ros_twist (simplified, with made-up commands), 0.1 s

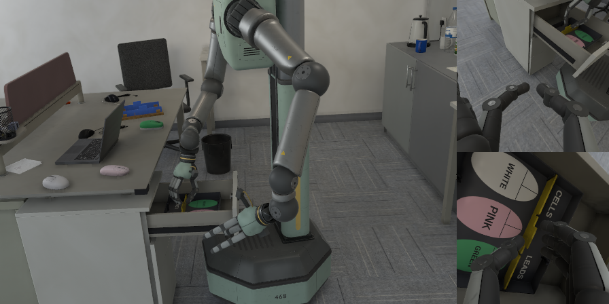R 335 114 70, 23 28 -93, 89 33 31, 26, tips 0 -22 145, 23 20 146, 0 21 147, -23 19 146. L 209 538 172, 53 -63 -57, -77 -64 0, 9, tips 0 15 145, 23 -102 129, 0 -12 147, -23 -101 131. Base. Camera 358 1745 912, -12 -92 -38, -99 15 -6

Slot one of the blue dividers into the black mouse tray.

right_twist: {linear: {x: -0.028, y: -0.054, z: 0.110}, angular: {x: 0.00, y: 0.00, z: 0.00}}
right_gripper: {position: 0.024}
right_thumb: {thumb_x: 0.000, thumb_y: 0.000, thumb_z: 0.000}
right_index: {index_x: 0.000, index_y: -0.010, index_z: 0.010}
right_middle: {middle_x: 0.000, middle_y: 0.000, middle_z: 0.000}
right_ring: {ring_x: 0.000, ring_y: 0.000, ring_z: 0.000}
left_twist: {linear: {x: 0.000, y: 0.000, z: 0.000}, angular: {x: 0.00, y: 0.00, z: 0.00}}
left_gripper: {position: 0.010}
left_thumb: {thumb_x: 0.000, thumb_y: 0.000, thumb_z: 0.000}
left_index: {index_x: 0.000, index_y: 0.000, index_z: 0.000}
left_middle: {middle_x: 0.000, middle_y: 0.000, middle_z: 0.000}
left_ring: {ring_x: 0.000, ring_y: 0.000, ring_z: 0.000}
cmd_vel: {linear: {x: 0.000, y: 0.000}, angular: {z: 0.00}}
